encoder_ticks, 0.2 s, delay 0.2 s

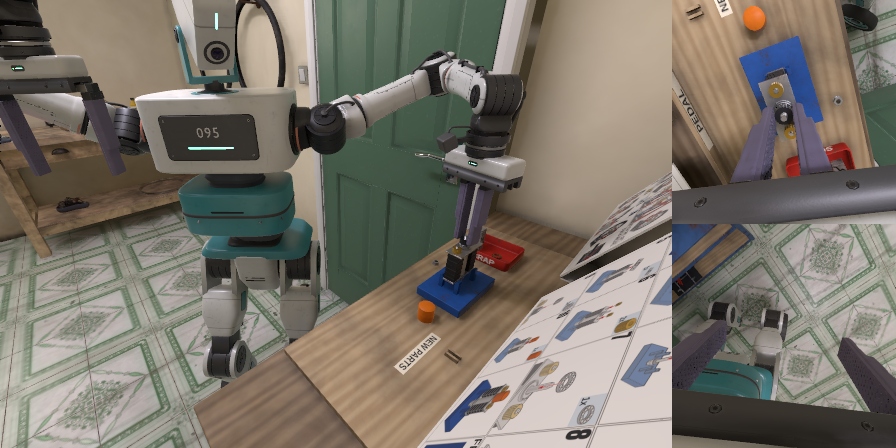R joints 132 44 -87 114 -48 105 -103, 304 -165 1158, 0 0 -100, 0 -100 0, 128. L joints 49 121 -50 115 110 -85 123, 247 532 994, 0 0 -100, -84 -54 0, 20. Torso joints 341. Camera 784 307 1309, -88 -6 -48, -5 100 -2
3550,2547,1058,3347,1504,3242,877,128,2605,3426,1484,3355,3295,1079,3443,20,341

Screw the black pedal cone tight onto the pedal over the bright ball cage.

3550,2547,1058,3347,1504,3242,877,128,2675,3399,1453,3355,3267,1037,2873,0,341
